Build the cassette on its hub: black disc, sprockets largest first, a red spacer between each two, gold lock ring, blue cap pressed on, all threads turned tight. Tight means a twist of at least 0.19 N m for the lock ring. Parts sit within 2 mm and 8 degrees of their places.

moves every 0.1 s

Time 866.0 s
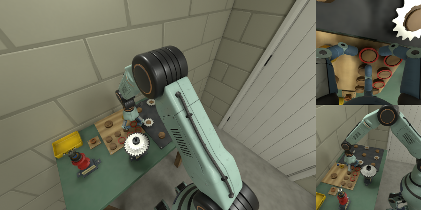C545 R462656362501600501535500406046t500469633i527516633m473516633e501535312

Ri496497500m504497500
Rt500506500i495497500m504497500
Rm504497500
Rt500505497i493496496m506497496
Rt500502498i496498497m504498498
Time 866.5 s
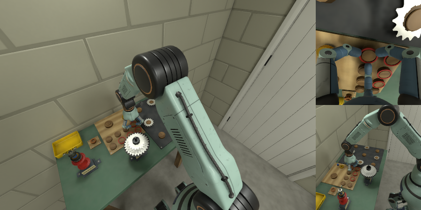C545 R462656362501600501535500406034t500475633i522512633m478513633e501535312

Rt500503498i496498497m504498497
R500497500i495497497m505498497
R500490500t500504498i494497497m506497497
R502481496499501501500m507497497
R504474490499503500500t500505497i493496496m508497496
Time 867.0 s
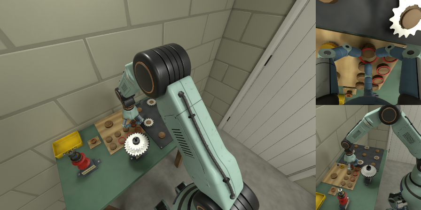C545 R462652361500600500534500406034t500475632i522512632m477512632e503533310

R506468483500505500500i492496496m508496496
R508464475500506500500t500506497i491495495m509496495
R510463470500506499500i490495495m510495495
R511463467500506499500t500507496i490494494m511495494
R512465465500506500500
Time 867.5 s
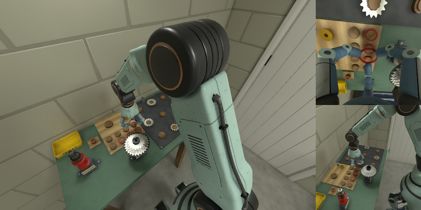C545 R467632347501600501523501403034t500475632i522512632m477512632e513519294

R512467464499506500500t500508495i488494493m512494493
R512468463499506499500t500509495i487493492m513494493
R512469462499506499500m514493492
R512476461499506499500t500510495i486492492
R511485460499506500500i485492491m515492491
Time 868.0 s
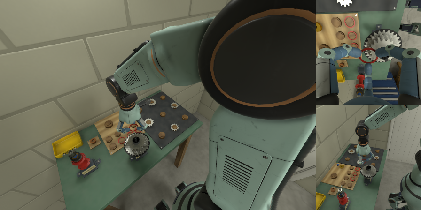C545 R473616326501600501512501401034t500475632i522512632m477513632e528509276

R508499468499505500500
R504515482499504499500t500511494i484491490m516492491
R500522493499503499500
R499519498i485492490
R500511500t500510494i485492491m515493491
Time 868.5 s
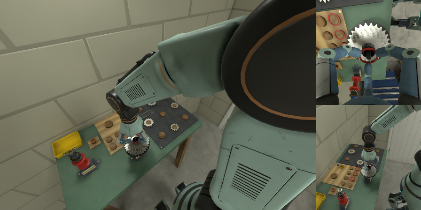C545 R476622317502600500505500400034t500476632i522512632m477513632e530508273

Ri486492491
hold
hold
R500501500500500501500
R501503500
R501504500
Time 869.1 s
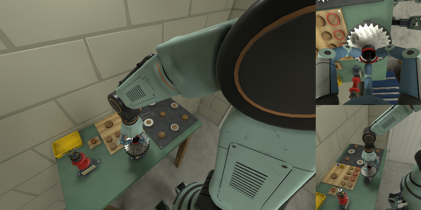C545 R476624317501600500505500400034t500476632i522512632m478513632e529508274

R501504501
R500504501
R500505500
R500507500
R500507500
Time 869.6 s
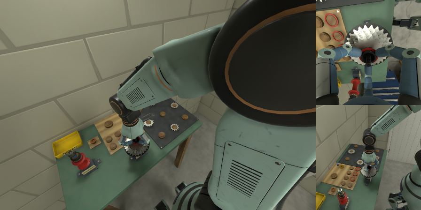C545 R476626317501600500505500400034t500476632i522512632m478513632e528509275

R500506500
R500504500
R500502500
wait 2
Rt500505497i493496496m508497496
R500500500500499500500t500501500i499500500m501500500
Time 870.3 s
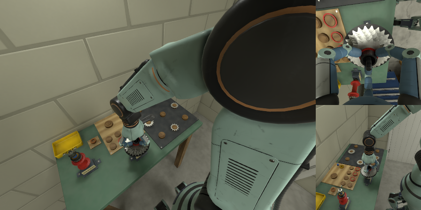C545 R476628317501600500505500400034t500476632i522512632m478513632e527509276

Rt500498500i502501500m498501500
R500499500500501500500t500495500i504502500m496502500
R500496500t500491502i510505505m491505506
R500492501t500488509i514508512m483510514
R501487504t500483514m486508513
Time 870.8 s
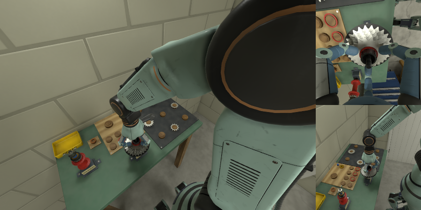C545 R476626317501600500505500400054t500467636i531517638m468518639e528509275

R502484510500501500500i510506509
R503488524500502500500t500492505i505503504m497502502
R505495539500503500500
R506502547500504500500
R506505549500504500500
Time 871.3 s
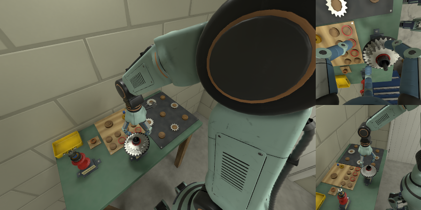C545 R478622333500600500500500400077t500453647i541523647m459523646e526510280

R507507550501504500500
R507509550501504499500
R507511550501504499500
R506512550501503500500
R506512549501503500500
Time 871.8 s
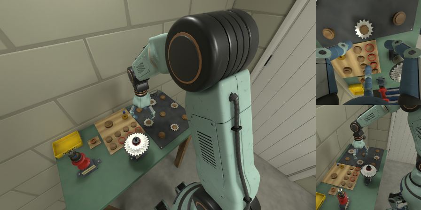C545 R482627360501600499493500400078t500453647i541523647m459523646e519518297

R507513549501504500500
R507514550501504500500
R506515549501504500500
R506516548501504500500
R506518547501504500500
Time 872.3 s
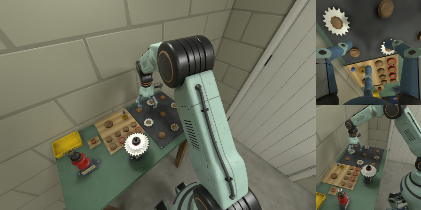C545 R486635388501600499486499401078t500453647i541523647m459523646e515532317

R506519545501504500500
R506519543501503500500
R504519535501503500500
R503519527501503500500
R502517517
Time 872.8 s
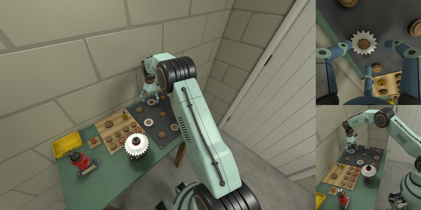C545 R489645408501600499480500402078t500453647i541523647m459523646e514551332

R501514509501501500500
R500508504
hold
hold
hold
hold
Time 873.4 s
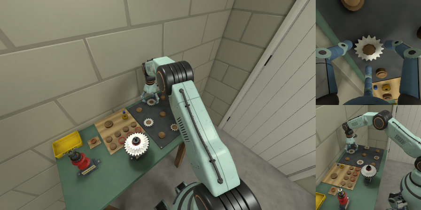C545 R489649411501600500479500402078t500453647i541523647m459523646e514554335

R500504500
R501507499500500501500
R501509499
R500509500
R500508500
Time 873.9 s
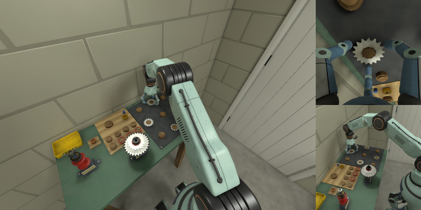C545 R489653411500600500479500402078t500453647i541523647m459523646e514556335

R500505500
hold
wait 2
Rt500505500i496498500m504498500
hold
Ri496498500
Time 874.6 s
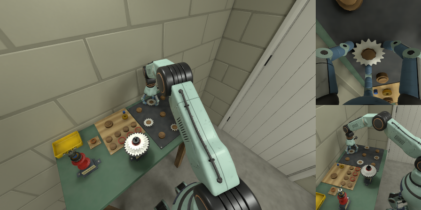C545 R489654411500600500479500402071t500457647i538522647m462522646e514556336

Rt500502500m503498500
Rt500503500i496498500m503498500
Rt500505500
Rt500506500i495498499m504498500
hold
Rt500505499i495497499
Ri496496499
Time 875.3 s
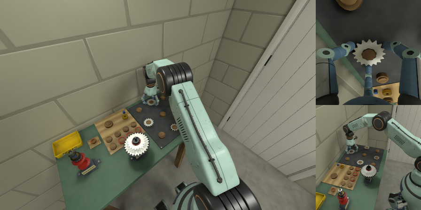C545 R489654411500600500479500402069t500459647i537522647m462522647e514556336

hold
hold
hold
R500499500
R500493500
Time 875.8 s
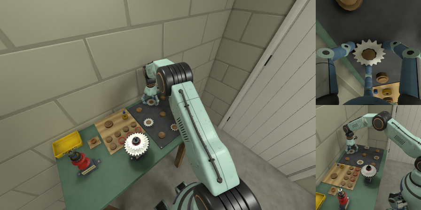C545 R489653411500600500479500402069t500459647i537522647m462522647e514556336

R500486498
R499479489
R497475479500501501500
R495472469
R494471462499501501500
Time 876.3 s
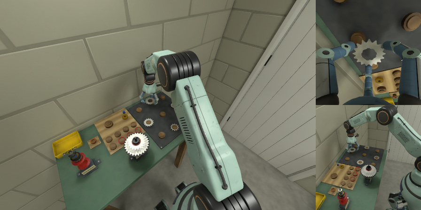C545 R487641400499600501478500403069t500459647i537522647m462522647e515544328

R493472458499501501500
R493474457499501501500
R493475456499502501500
R493476456
R493477454499501501500
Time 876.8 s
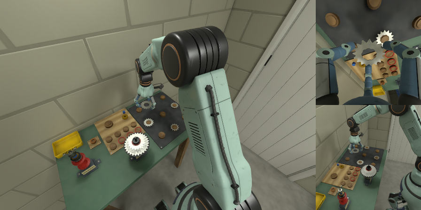C545 R484627376497600501475500403069t500459647i537522647m462522647e517525308

R493478455498501502500
R493478454
R493479454499501501500
R493480453499501501500
R493480453498501501500
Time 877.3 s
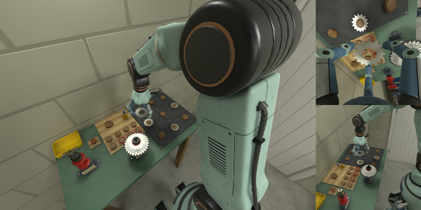C545 R480615350494600500473498404069t500459647i537522647m462522647e523513288

R493482453498501501500
R493484453499501501500
R493486451499501502500
R494490452
R496503457499501501500
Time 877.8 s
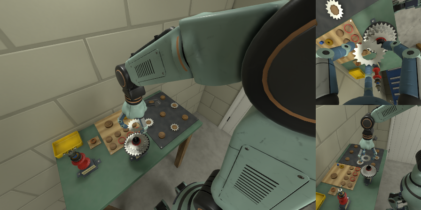C545 R476609324492600500472497404069t500459647i537522647m462522647e534507271

R498516466498502501500
R499524481
R499526493499500501500
R500521499
R500514500
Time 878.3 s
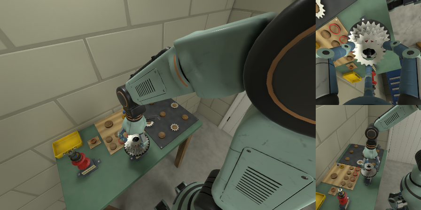C545 R476620317491600498470496405069t500459647i537522647m462522647e534507270

R500507500
R500502500
hold
hold
R501501501500500501500
R502502501500500502500
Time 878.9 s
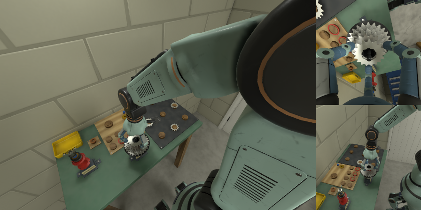C545 R476622317490599498470495405069t500459647i537522647m462522647e533507271

hold
R500501500
R499501500
R498500500
hold
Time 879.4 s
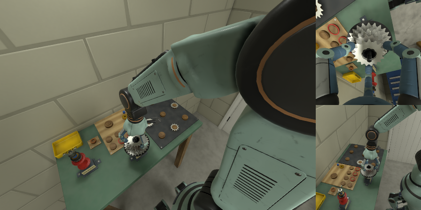C545 R476622317489599498470495405069t500459647i537522647m462522647e533507271

R499500499500499499500
R499500499500499497500
R499501500501500495500
R499502500502500494500
R499502500502500494500
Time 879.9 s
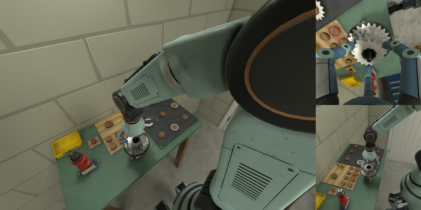C545 R476623317497600500471499404069t500459647i538522647m462522647e531508273

R500501500501500496500
hold
hold
R500502500
R500504500
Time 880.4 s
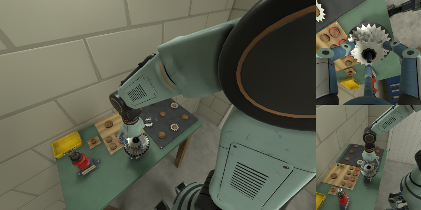C545 R476624317499600500471500404069t500459647i538522647m462522647e530508274

R500504500
R501503500
R501502500
hold
hold
Rt500494500i504502500m496502500
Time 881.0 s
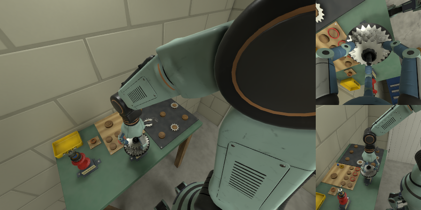C545 R476625317499600500471500404070t500459647i538522647m462522647e529508274

Rt500493500i505503500m495503500
Rt500492500m495503500
Rt500494500
Rt500498500m499500500
Rm501499500
Rt500501500
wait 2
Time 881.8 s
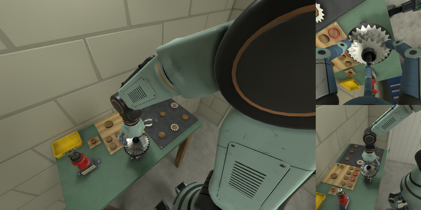C545 R476625317499600500471500404082t500451647i542524646m458524647e529508274

R500494500t500510495i490494492m510494492
R500488500t500512492m510494491
R500484503t500512491i488493488m511493488
R500482508t500506493i495497494m504498494
R500483521i496498494m504498494
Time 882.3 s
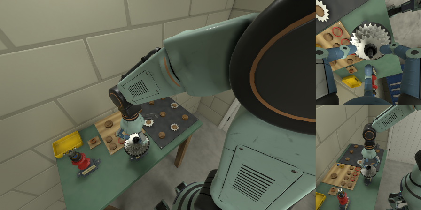C545 R476618319499600500471500404052t500465637i529517635m471517635e531507272

R501487534500501500500m502499497
R502495543500502499500t500501499i499500498
R501503546500503499500t500502498
R497515543500504500500t500503499i499499500m501499500
R494526538501504500500t500503501i494496498m506496498
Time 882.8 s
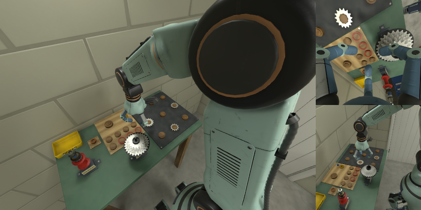C545 R476618340500600499467499406048t500467634i527516632m473516633e524511283

R491536529501503499500t500500499i501500500m499500500
R489542519501503499500t500500498i502501501
R490544511501503500500m497502501
R491543506501503500500
R494538502501503500500
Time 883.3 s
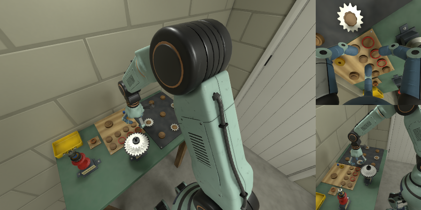C545 R471640351501600500461500408047t500468633i528516633m473515633e512521299

R497531501501502500500
R499525500500502500500
R499517500
R500509500
hold
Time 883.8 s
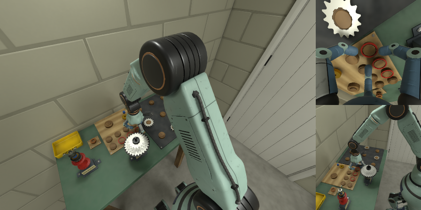C545 R470652351501600500459500409047t500468633i528516633m473516633e507526304

hold
hold
R501504499500500501500
R501508499
R501509500
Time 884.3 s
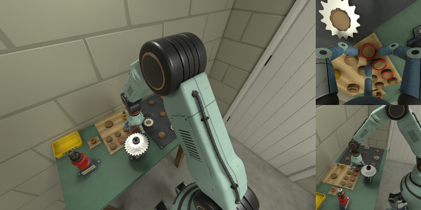C545 R471653351500600500459500409047t500468633i528516633m473516633e507527305

R501509500501500500500
R500507500
R500505500
hold
hold
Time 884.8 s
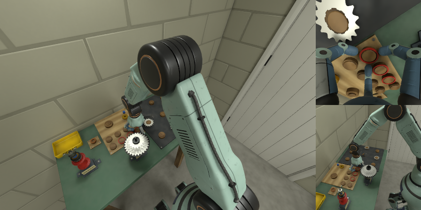C545 R471656351500600501459501409047t500468633i528516633m473516633e506528306

hold
Rt500504500i496498500m504498500
hold
Ri495497500m504498500
Rt500506500i495497500m504498500
Rt500503499i497498499m502499499
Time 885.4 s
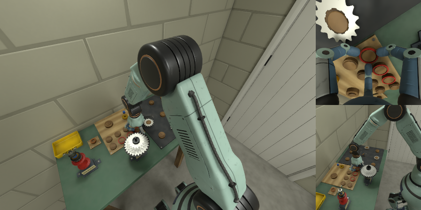C545 R471656351500600501459501409037t500473633i523513633m477513633e506528306

Rt500507497i492496496m508495496
Rt500504498i495497497m506497497
Rt500505498i494497497m507496497
R500496500i493496496m507495496
R500489500t500506497i492496496
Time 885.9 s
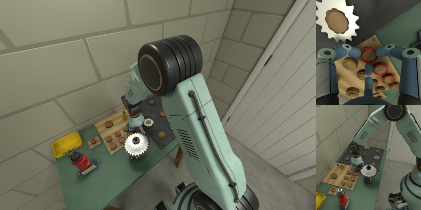C545 R471656351500600501459501409034t500475633i522512632m478513632e506528306

R500479499500499500500i491496495m508494495
R500469499500498500500t500507496i490496495
R500460497500498500500i490496494m510494494
R500453495500497500500t500508496i489495494
R501450492499497500500i488495493m511493493
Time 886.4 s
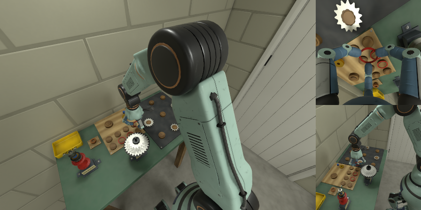C545 R471637350500600501462501408034t500475633i522512632m478513632e513520297

R502449489499497499500t500509495i488494493m512493493
R503452483500497499500i487494492m512492492
R503455476500497500500t500510494i486494492m513492492
R504465466i485493491m514491491
R506478458t500511494
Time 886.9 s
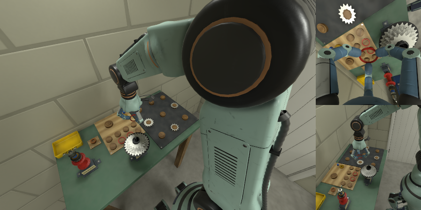C545 R472612338500600501466501406034t500475633i522512632m478513632e525510280

R507494455
R506510458
R504521465
R503525478
R502523489
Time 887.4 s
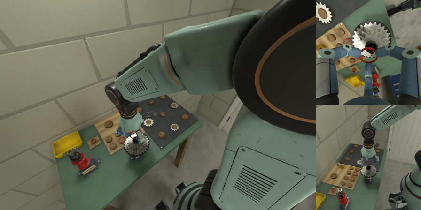C545 R475618318500600501466501406034t500475633i522512632m478513632e531507272

R501517496t500510494i486494492
R500511499m513492492
hold
R500501500
hold
hold
